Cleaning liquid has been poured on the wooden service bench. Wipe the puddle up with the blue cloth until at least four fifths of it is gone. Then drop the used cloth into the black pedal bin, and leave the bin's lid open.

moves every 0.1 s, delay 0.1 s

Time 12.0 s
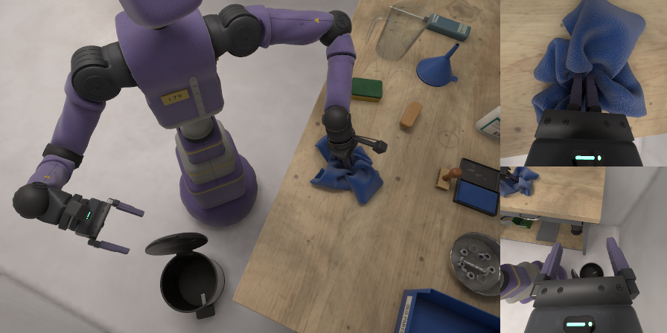C568 R441656275586545476480487403068e384671325 L571703332539587470441499420005e551643397

L492504533
L480504527
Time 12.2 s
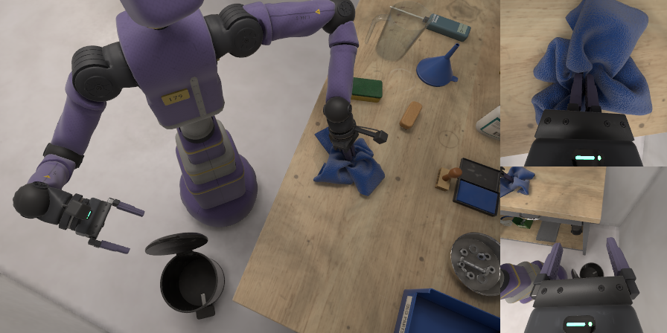C568 R441656275586545477480487403068e384671325 L571703338540587470441500419005e551636401

L472504519
R500499501 L469504506
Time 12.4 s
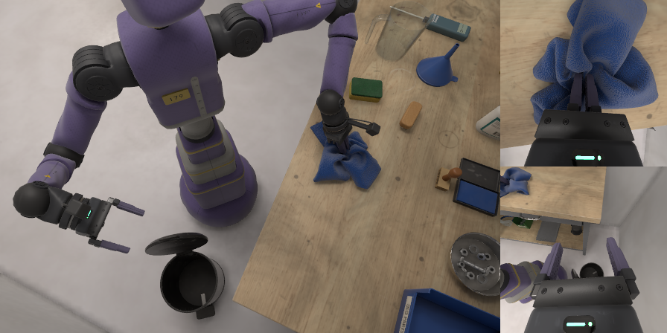C568 R441656275586545477480487403068e384671325 L566703343540587471441500419005e551631403

L469504493
L474504481
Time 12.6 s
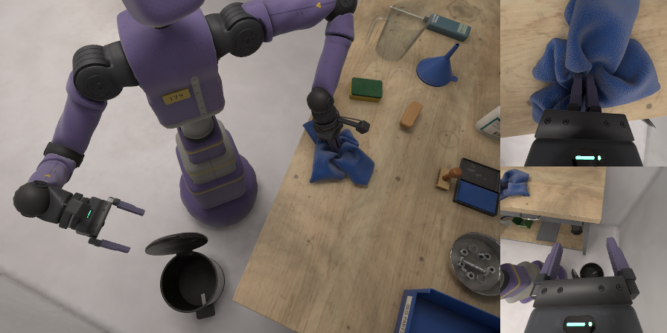C568 R442655275586545477480487403068e384671325 L560703343540587471441501419005e550630404

L483504473
L496504470
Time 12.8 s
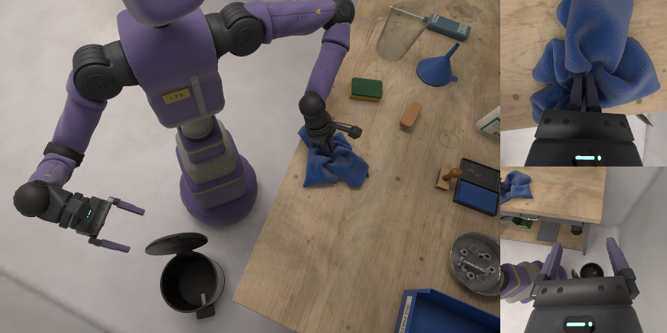C568 R442655275586545476480487403068e384671325 L556703339540587472441501419005e551636402

L508504473
L520504484
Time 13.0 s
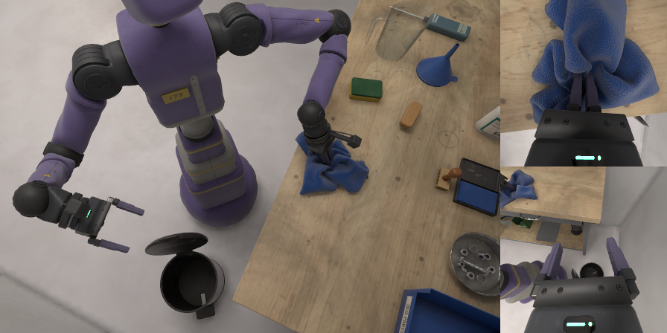C568 R441655275586545476480487403068e384671325 L555703333539588472441501419005e551643398

L526502497
L523497507
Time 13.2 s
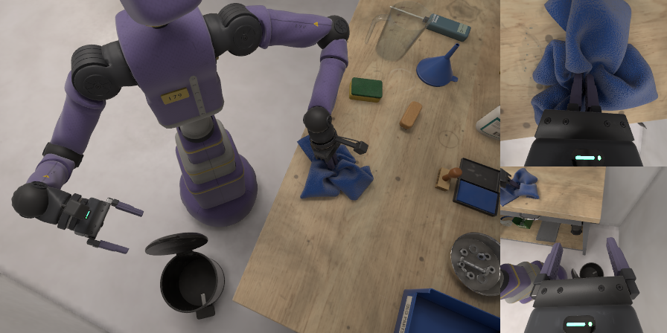C568 R441656275586545476480487403068e384671325 L560703330539588471441500419005e551646396

L515489512500501500500
R500499503 L505477507499506500500
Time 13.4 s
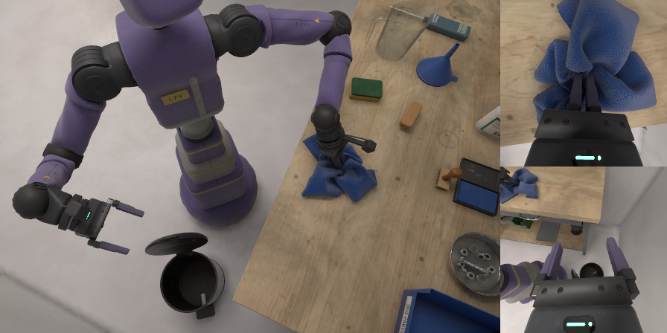C568 R441656275586545476480487403068e384671325 L564702331539588471441500420005e551643398

R499499503 L496467500499511500500
R503500503 L491462495498514500500
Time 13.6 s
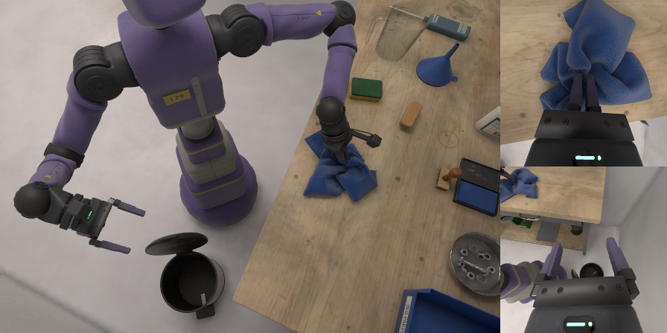C568 R442656275586545477480487403068e384671325 L565696332537587468436499423005e551638400

R509502504500499499500 L489461491498517500500
R519504506501497498500 L487464486498519499500
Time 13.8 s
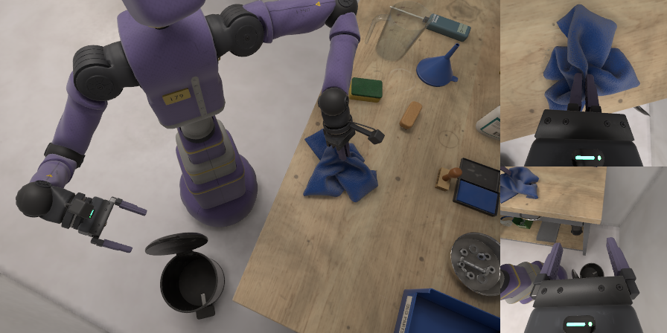C568 R443656276586545477481487403068e384671325 L562687331533587463428499431005e551633402

R528505508502497497500 L485468481497519499500
R537507511502496497500 L482473476497518500500
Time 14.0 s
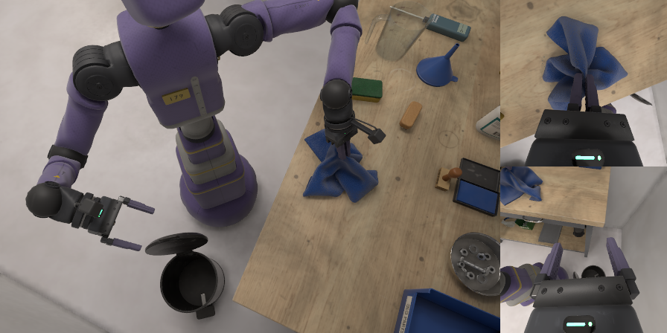C568 R448657277587544479483488402068e385672325 L560680327528586458418499442005e551630403

R543508513502495496500 L480476472497518500500
R546509514503495496500e529512494 L479478470497518499500e503526473
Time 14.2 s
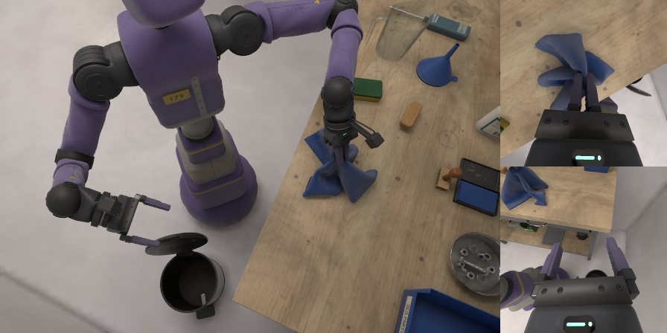C568 R457659279589542483486490402068e389673323 L556674321522585453411497454005e551633401

R546509514503495496500 L478478470497518499500
R546508514503494496500 L477479471497519499500
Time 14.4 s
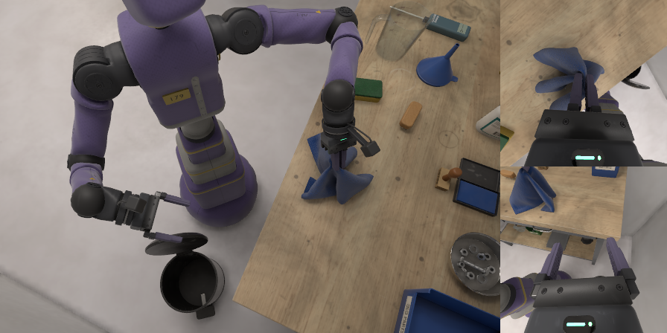C568 R468661282591540487489493401068e395676322 L551670314516584448406498466005e552638395

R546508514502494496500 L475481473497519499500
R545509514502495496500 L472485476497518499500
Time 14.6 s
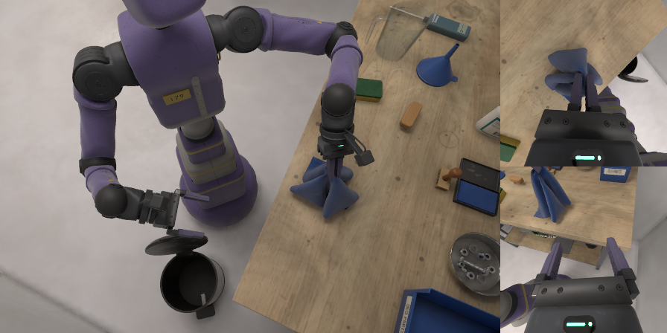C568 R478663285592538492494495400068e401678321 L546665308509583445402498480005e552642388

R544508514503495496500 L468491479497518500500
R539507512502496496500 L464496482497518500500
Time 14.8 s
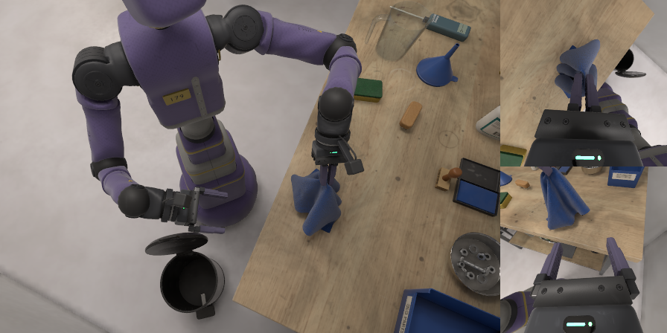C568 R488665288594535496497497400068e408680321 L540662302502582443400498494005e552645381

R531506510502497497500e527504502 L463498484497518500500
R521504508501497497500 L463499486497518499500
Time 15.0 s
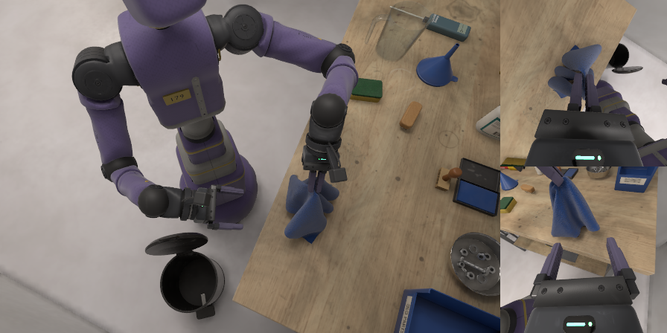C568 R497666290595533500500499400068e414680321 L533662298494581441400498507005e551647376

R513502505501498498500 L465499487497517499500
R505500503 L472499489498514500500
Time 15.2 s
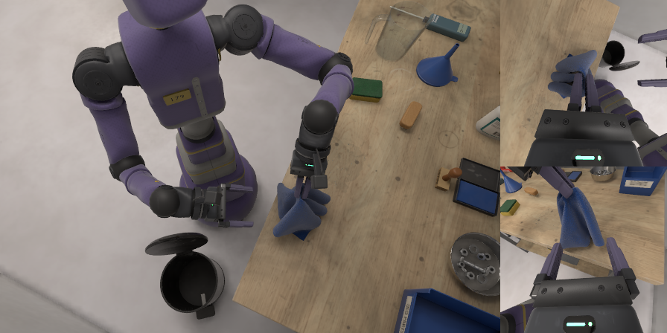C568 R501667291595531502502500400068e419681322 L525662295487580441402500521005e549649371

L481499493499509500500
R499500501 L491499498499504500500
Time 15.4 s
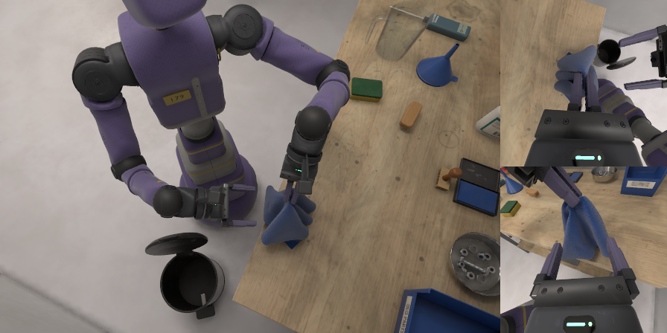C568 R502667291595531502502500400068e420681322 L520662292482579442405500530005e548650367

hold
L499499501
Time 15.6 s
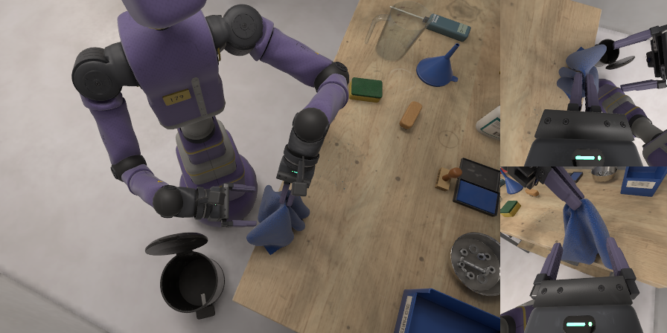C568 R502667291595531502502500400068e420681322 L518662292481579442405500532005e547650366

hold
hold
